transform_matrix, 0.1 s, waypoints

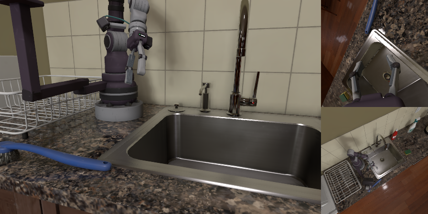R 157 -198 1075, 12 -46 -88, -74 55 -39, 56. Camera 372 -651 1115, -31 92 -23, 95 32 0
matrix: -0.661 -0.740 0.123 0.157 -0.698 0.547 -0.463 -0.198 0.275 -0.392 -0.878 1.075; gripper: 0.056

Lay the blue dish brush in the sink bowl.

matrix: -0.826 -0.563 0.034 0.127 -0.479 0.668 -0.570 -0.248 0.299 -0.487 -0.821 1.046; gripper: 0.050
